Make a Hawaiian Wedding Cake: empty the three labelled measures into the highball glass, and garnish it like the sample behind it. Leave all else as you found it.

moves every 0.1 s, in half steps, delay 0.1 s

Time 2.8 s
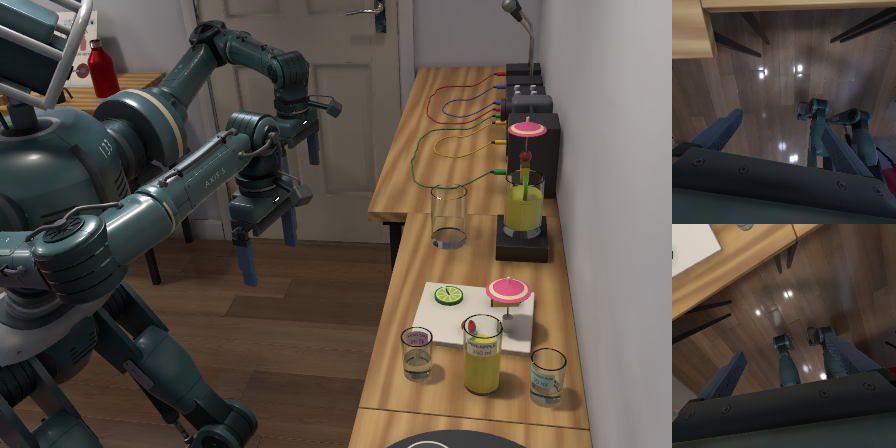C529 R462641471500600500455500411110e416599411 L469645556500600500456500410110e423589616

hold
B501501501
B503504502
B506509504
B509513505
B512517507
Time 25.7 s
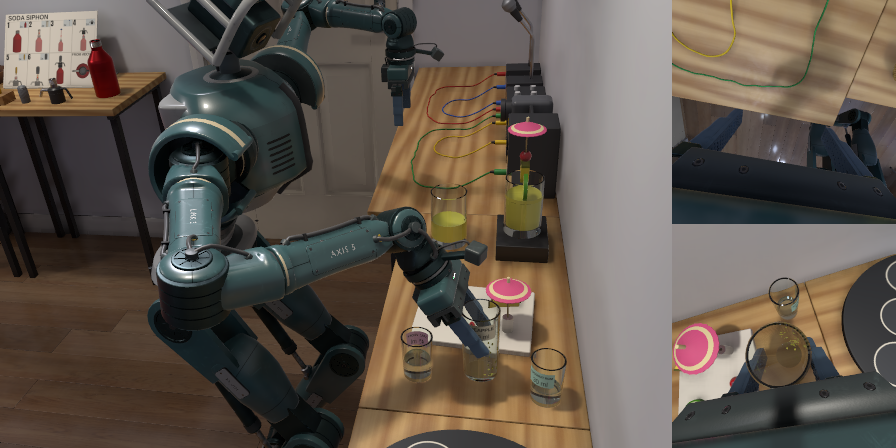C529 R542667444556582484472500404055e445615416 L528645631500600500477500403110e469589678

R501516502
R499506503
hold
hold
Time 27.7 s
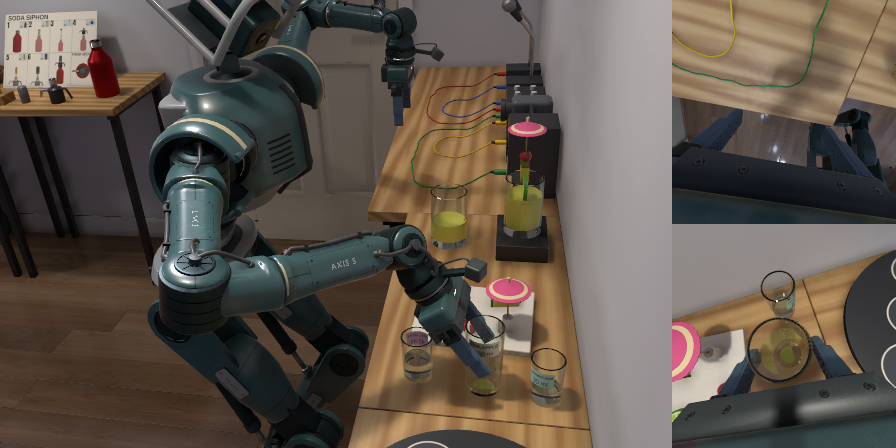C529 R543671443557581483472500404073e445616416 L528645631500600500477500403110e469589678

hold
hold
R490482503
R478464506
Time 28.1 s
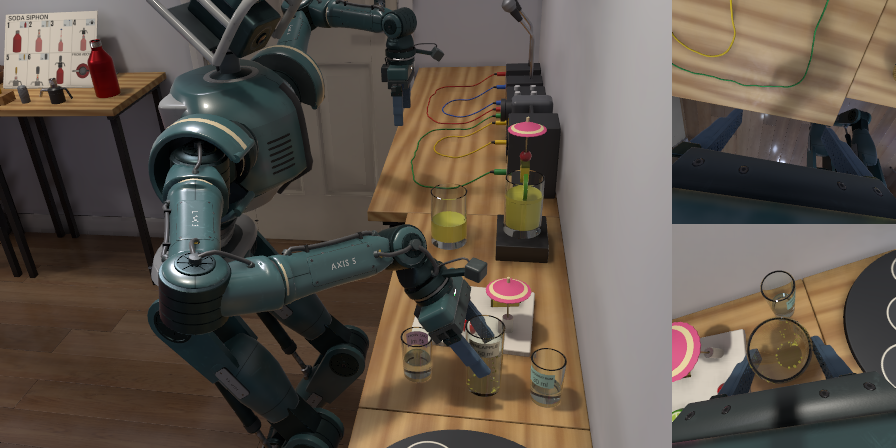C529 R543671443557581483472500404073e445616416 L528645631500600500477500403110e469589678

R468444510
R466436509501500502500
R487428501502498511500
R513430495503496524500
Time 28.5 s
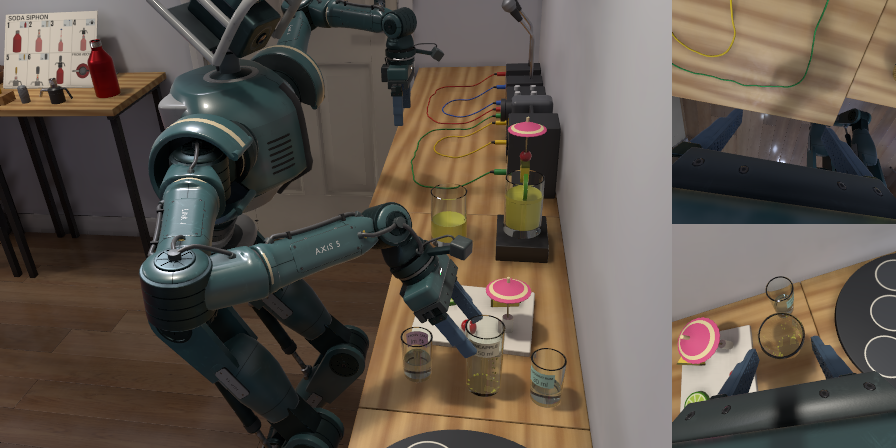C529 R537661445557581484472500404073e440614416 L527645631500600500477500403110e469589678

R545446489505492539500
R567470488508488549500
R574498488509486550500e630476541
R573520486510488548500
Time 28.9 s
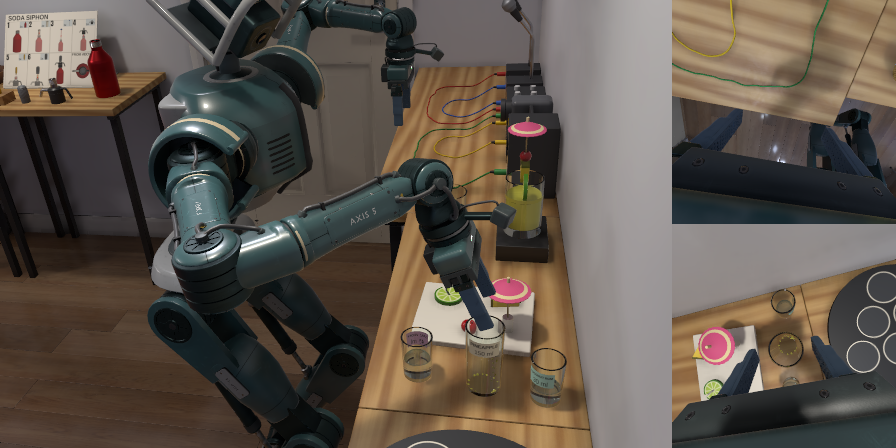C529 R544650443535593489478497403073e456610419 L527645631500600500477500403110e469589678

R565538480509490541500
R557552475510490536500
R542550473505494525500
R525540476503498512500
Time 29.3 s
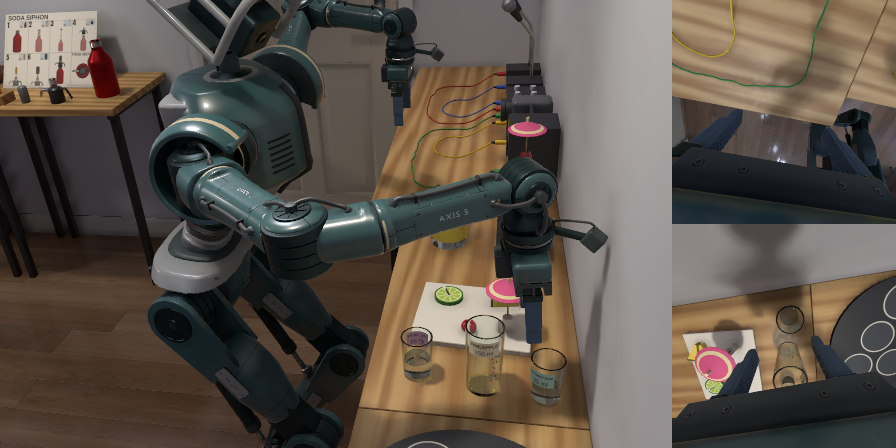C529 R559657439503600500488500401073e484609434 L528645631500600500477500403110e469589678

R512526481
hold
R502504496
hold
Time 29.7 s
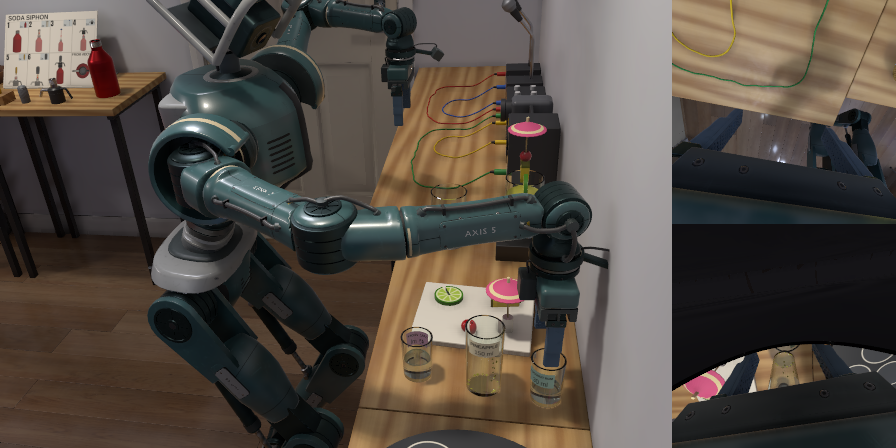C529 R562662436500600501488501401073e486611436 L528645631500600500477500403110e469589678

hold
hold
hold
R502518496500498500500
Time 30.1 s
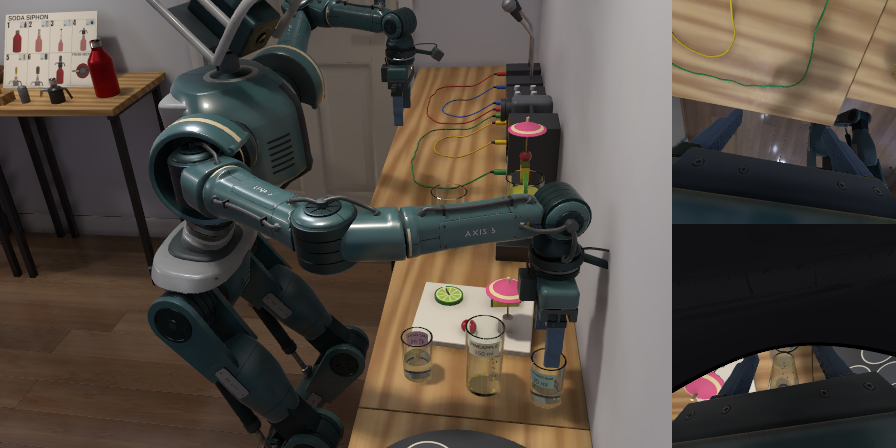C529 R562662436500600500488500401073e486611436 L528645631500600500477500403110e469589678

R505536492
R504550495
R502552499
R500548500
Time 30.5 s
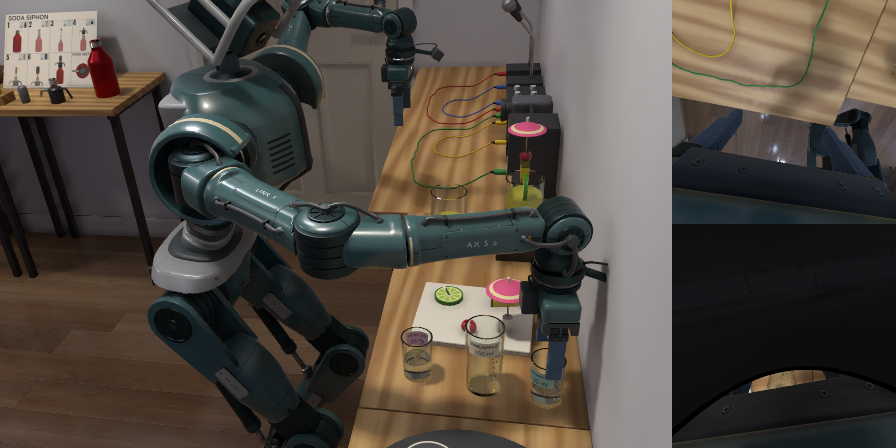C529 R563668435500600500489500401073e487614436 L528645631500600500477500403110e469589678

R500538500
R500524500
hold
hold
